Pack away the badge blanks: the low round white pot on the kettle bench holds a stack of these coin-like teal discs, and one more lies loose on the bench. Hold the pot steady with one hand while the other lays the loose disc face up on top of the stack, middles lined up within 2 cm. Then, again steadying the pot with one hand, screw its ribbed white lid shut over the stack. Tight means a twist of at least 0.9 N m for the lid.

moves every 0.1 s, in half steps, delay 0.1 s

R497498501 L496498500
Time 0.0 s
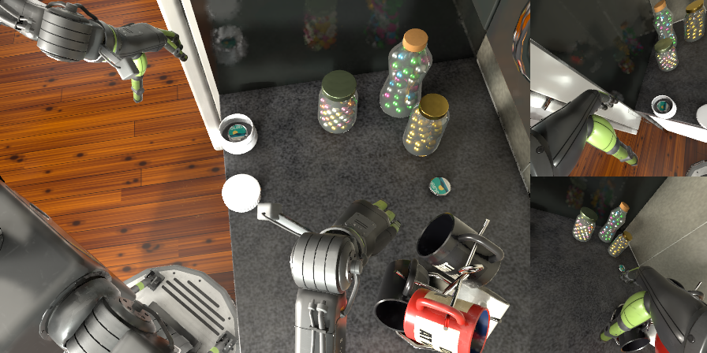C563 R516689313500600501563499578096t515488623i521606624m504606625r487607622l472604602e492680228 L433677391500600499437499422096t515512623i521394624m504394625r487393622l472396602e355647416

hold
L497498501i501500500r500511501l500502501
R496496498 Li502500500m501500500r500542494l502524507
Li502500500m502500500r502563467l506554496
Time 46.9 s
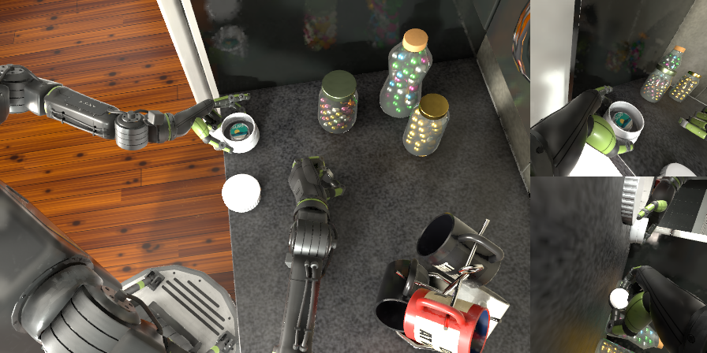C563 R511729363563551558432500573024t517520606i517574607m506545563r489543556l478542551e481709245 L461730390579553470460508409092t516493625i525366607m506405625r490459558l479460553e341703408

hold
R496500500
R496502500
R498504499
R498502499
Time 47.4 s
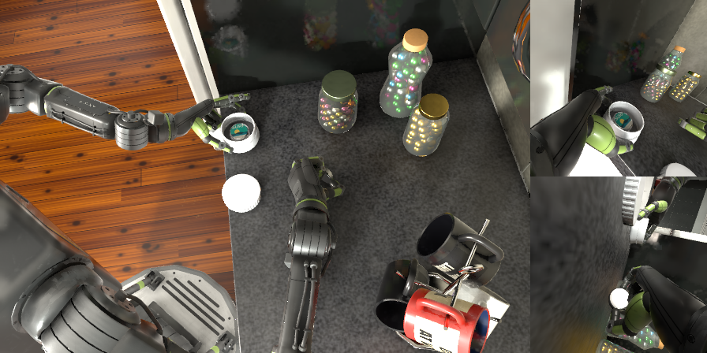C563 R511729363563551558432500573024t517520606i517574607m506545563r489543556l478542551e481709245 L461730390579553470460508409092t516493625i525366607m506405625r490459558l479460553e341703408

R496502498
R496502498
R498502499t498504499i500496500
R497502501499500502500
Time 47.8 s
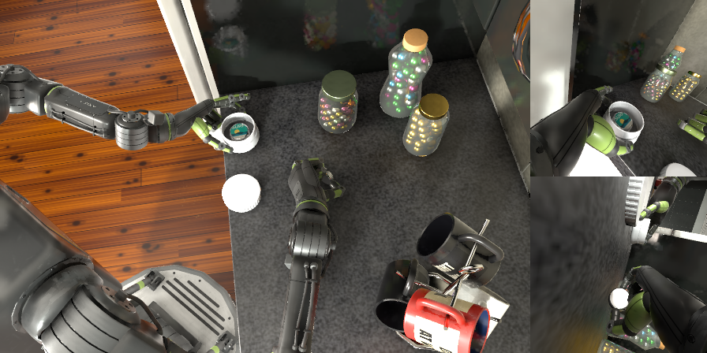C563 R511731363563551558432500573024t516520606i517574607m506545563r489543556l478542551e481709245 L461730390579553470460508409092t515493625i525366607m506405625r490459558l479460553e341703408

R497502501
R498502499
R496502498t501503499
R498496499i501495499
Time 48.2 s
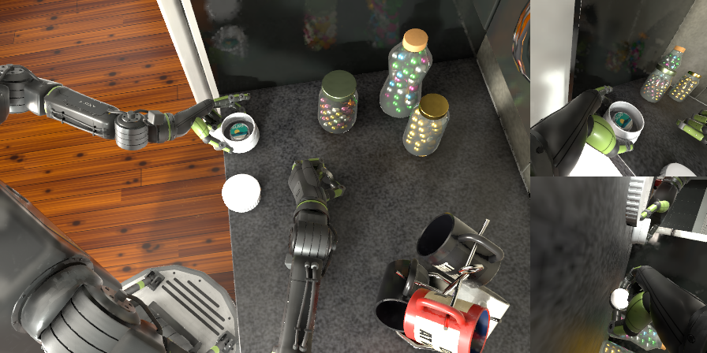C563 R511731363562552558432500573024t514520606i516574608m506545563r489543556l478542551e481709245 L461730390579553470460508409092t516493625i525366607m506405625r490459558l479460553e341703408

hold
hold
hold
hold
hold
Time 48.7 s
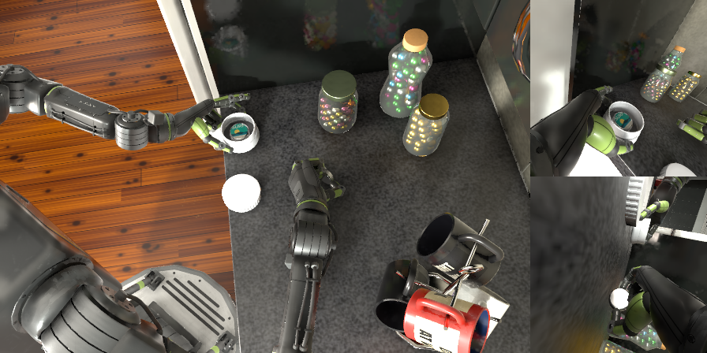C563 R511731363562552558432500573024t515520606i517574608m506545563r489543556l478542551e481709245 L461730390579553470460508409092t516493625i525366607m506405625r490459558l479460553e341703408

R496498498t500502499i500497499
R495498497t500501500i500499500
R495498497t498498500i500502500
R495498497t499496502i500504500
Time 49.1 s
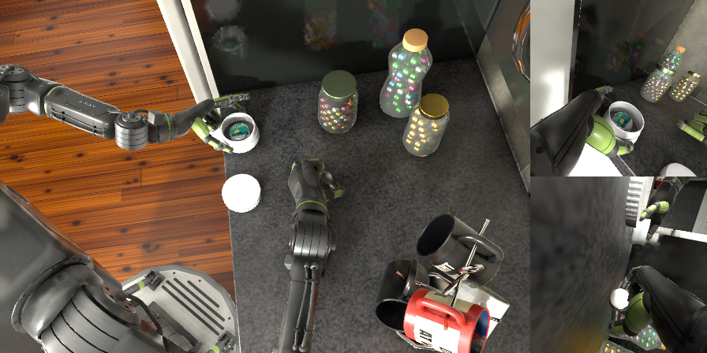C563 R510731362562552558432500573025t515520606i516575608m506545563r489543556l478542551e481709245 L461730390579553470460508409092t516493625i525366607m506405625r490459558l479460553e341703408

Rt499495503i499504501
Rt500497502i499503502m500500501r500500501l500500501
Rt501498501m500499506r500500503l501498503
Rm500498507r500499504l501497504
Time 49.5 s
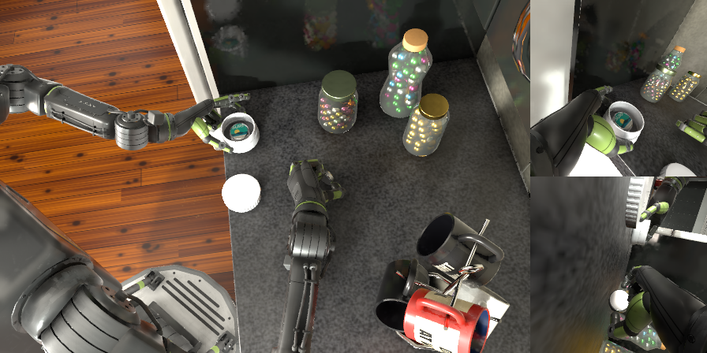C563 R510731362562552558432500573032t514515609i515580610m506544565r490542557l478541552e481709245 L461730390579553470460508409092t516492625i525366607m506405625r490459558l479460553e341703408

Rt501499500m500499507r500498507l500499504
Rm500500506r500500504l500500503
Rr500501503l500500503
R498494499r500500502
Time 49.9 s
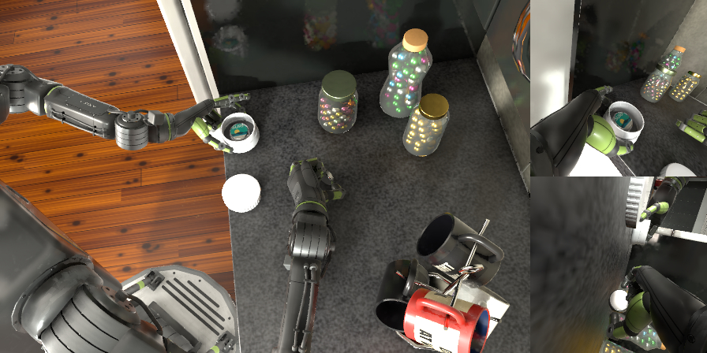C563 R510731362562552558432500573032t515514609i515580610m506543573r490542563l478540557e481709245 L461730390579553470460508409092t516493625i525366607m506405625r490459558l479460553e341703408

R498490499501500498500r500500502
R499486497l501500501
R501482498r500499501l501500501
R505482503m500500501
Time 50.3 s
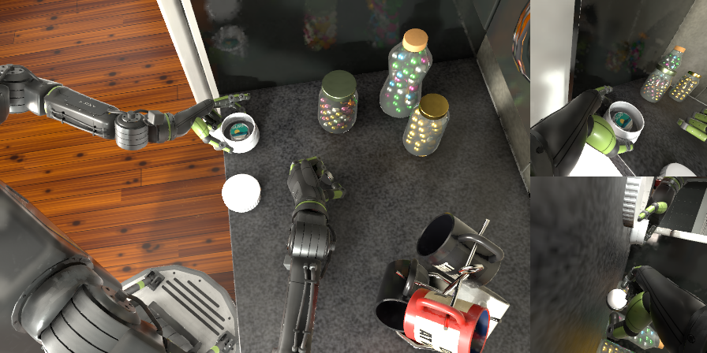C563 R510729362563552558432500573032t515514609i515580610m506543574r490541565l478540558e481708245 L461730390579553470460508409092t516492625i525366607m506405625r490459558l479460553e341703408

R511482508r500499501l500500501
R514488512
R513494514
R508498511
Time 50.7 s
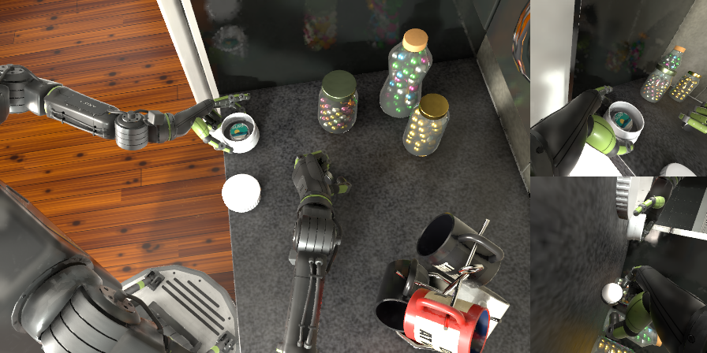C563 R513726364563551558432500573032t515514609i515580610m506543575r490540566l478539559e483707247 L461730390579553470460508409092t516493625i525366607m506405625r490459558l479460553e341703408

R505498507
hold
hold
hold
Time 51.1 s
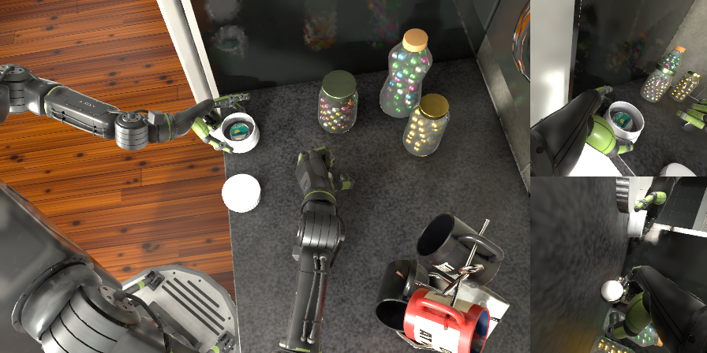C563 R515727365563552558432500573032t515514609i515580610m506543575r490540566l478539560e484707249 L461730390579553470460508409092t516493625i525366607m506405625r490459558l479460553e341703408

hold
Rt501505498i501494498
Rt502512498i502488498
hold
Rt501511499i501488499
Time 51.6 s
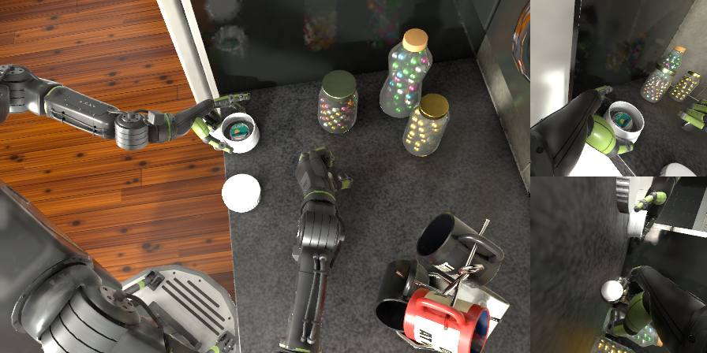C563 R515727365563552558432500573020t517522607i517571608m506543575r490540566l478539560e484707249 L461730390579553470460508409092t516492625i525366607m506405625r490459558l479460553e341703408

Ri500495500
Ri500495500
Rt500504500i500496500
Rt500495500i501496499m500500499
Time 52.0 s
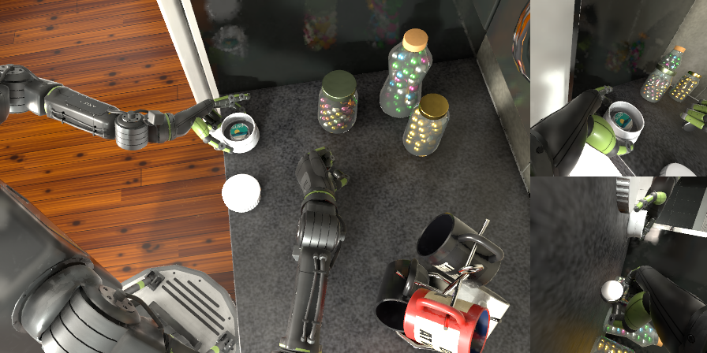C563 R515727365563552558432500573007t517531607i518562608m506543575r490540566l478539560e484707249 L461730390579553470460508409092t516493625i525366607m506405625r490459558l479460553e341703408

Rt500499500i500498500m500501500
Rt500502500
Rt500504500
Rt500500499i500499499
